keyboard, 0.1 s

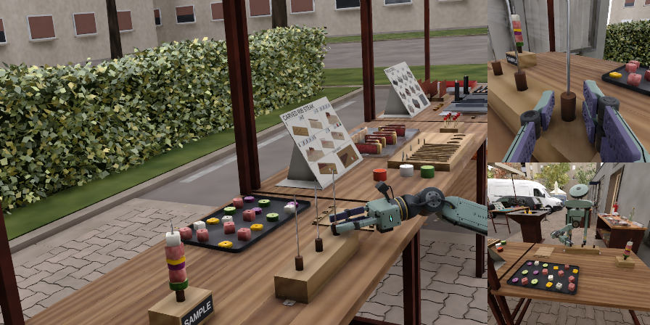R 199 538 1403, -98 10 -19, -20 0 98, 34. Base. Camera 1437, -2 24 97, 100 9 0

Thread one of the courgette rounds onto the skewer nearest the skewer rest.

> d12 r5 w4 k1 e1 l1
